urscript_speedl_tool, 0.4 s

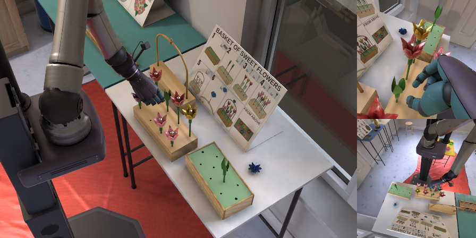R -73 1315 1157, 35 91 24, 57 0 -82, 8, tips 15 30 124, 15 63 125, 7 44 74, -10 41 66, -21 39 59. Base. Camera 2284, 0 78 62, 100 0 0

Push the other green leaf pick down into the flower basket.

speedl(in_tool([-0.008, 0.000, 0.138, 0.00, 0.00, 0.00]), a=5)
rq_move(245)
set_thumb([0.000, 0.014, 0.000])
set_index([0.001, -0.013, 0.000])
set_middle([0.000, 0.000, 0.000])
set_ring([0.000, 0.000, 0.000])
set_little([0.000, 0.000, 0.000])
set_base([0.000, 0.000, 0.000])
